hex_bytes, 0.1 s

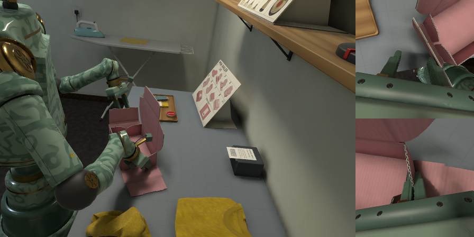R -49 672 777, 44 78 44, 70 0 -71, 2. L -201 589 1075, 36 91 -19, -36 -5 -93, 56. Base. Camera 695, 6 49 87, 99 -11 0

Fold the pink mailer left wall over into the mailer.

800800800800800800FFF84384C7EF8A080671B7EB800800800
